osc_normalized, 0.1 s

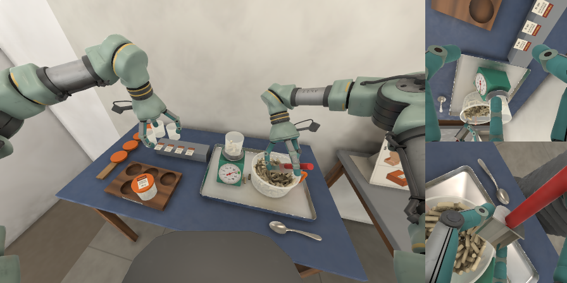R 425 -263 994, -63 -22 -74, -33 94 0, 88, tips 0 -11 147, 67 40 145, -53 42 145. L 514 180 1068, 16 -7 -98, 80 60 9, 96, tips 0 56 146, 48 -28 146, -49 -28 146. Base. Head 0 40. Camera 112 0 1368, 76 0 -65, 0 -100 0

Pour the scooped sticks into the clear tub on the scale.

[-0.039, -0.034, -0.029, -0.004, 0.004, -0.092, -0.04, 0.000, 0.000, 0.000, 0.000, 0.000, 0.000, 0.000, 0.000, 0.000, 0.000, -0.003, 0.001, 0.000, 0.000, 0.000, -0.36, 0.000, 0.000, 0.000, 0.000, 0.000, 0.000, 0.000, 0.000, 0.000, 0.000, 0.000, 0.000, 0.000, 0.000]
